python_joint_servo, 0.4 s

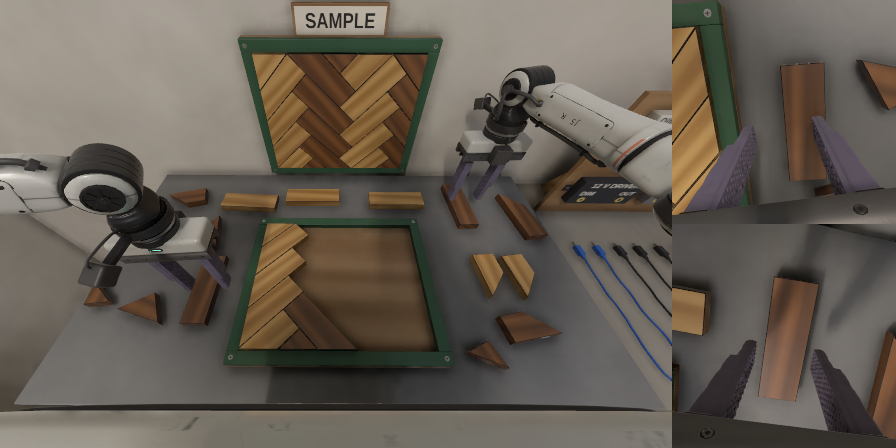R joints 80 36 -78 54 -100 91 15, 597 -335 57, -2 0 -100, 4 -100 0, 59. L joints 108 62 -119 128 89 -74 -112, 349 251 62, 0 -1 -100, -6 100 -1, 59. Torso joints 387. Base. Head 0 52. Camera 146 1 499, 62 0 -78, 0 -100 0
right.servo_j([1.391, 0.626, -1.356, 0.946, -1.744, 1.589, 0.261])
right.gripper.move(0.059)
left.servo_j([1.883, 1.076, -2.076, 2.240, 1.549, -1.294, -1.950])
left.gripper.move(0.059)
torso.move(0.387)
base.move(0.000, 0.000, 0.000)
head.move(0.001, 0.900)

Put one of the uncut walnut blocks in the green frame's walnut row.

right.servo_j([1.391, 0.636, -1.357, 0.967, -1.753, 1.578, 0.278])
left.servo_j([1.894, 1.131, -2.107, 2.197, 1.542, -1.296, -2.111])
torso.move(0.385)
head.move(-0.001, 0.899)
